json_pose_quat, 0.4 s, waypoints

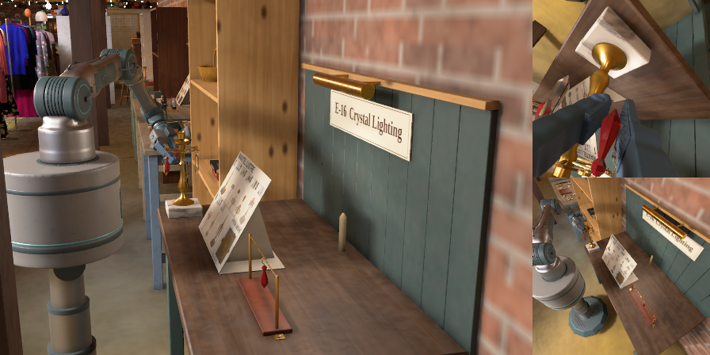R 506 399 177, 17 -72 -67, 96 27 -4, 14. Base. Camera -264 -1781 681, 45 86 -24, 89 -46 0
{"arm": {"position": [0.506, 0.399, 0.177], "rotation": [0.311, 0.545, 0.733, -0.262], "gripper": 0.014}, "base": [0.000, 0.000, 0.000]}

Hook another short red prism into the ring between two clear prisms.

{"arm": {"position": [0.505, 0.396, 0.178], "gripper": 0.010}}
